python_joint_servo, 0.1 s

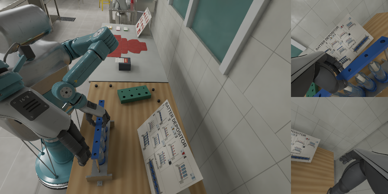R joints 121 31 -50 73 66 -114 32, 553 -250 543, 0 0 -100, 100 0 0, 96, tips 15 -12 123, 21 106 124, 4 106 125. L joints 129 -1 -108 107 87 -93 136, 434 -10 247, 2 1 -100, -85 -52 -3, 22, tips 15 -29 124, 24 -66 125, 7 -66 125. Torso joints 261. Base. Camera 750 -346 856, -23 69 -69, 91 41 11
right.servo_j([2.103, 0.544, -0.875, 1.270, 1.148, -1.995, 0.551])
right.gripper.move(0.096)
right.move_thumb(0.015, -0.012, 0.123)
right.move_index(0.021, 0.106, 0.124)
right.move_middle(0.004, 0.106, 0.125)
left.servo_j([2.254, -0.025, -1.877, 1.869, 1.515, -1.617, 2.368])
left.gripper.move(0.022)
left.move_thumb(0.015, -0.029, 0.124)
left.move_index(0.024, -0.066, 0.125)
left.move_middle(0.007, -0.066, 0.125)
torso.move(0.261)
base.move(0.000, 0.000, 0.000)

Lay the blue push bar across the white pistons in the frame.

right.servo_j([2.103, 0.544, -0.875, 1.271, 1.148, -1.995, 0.552])
left.servo_j([2.247, -0.027, -1.883, 1.871, 1.508, -1.613, 2.374])
left.gripper.move(0.007)
left.move_thumb(0.019, -0.055, 0.114)
left.move_index(0.022, -0.052, 0.121)
left.move_middle(0.006, -0.054, 0.120)
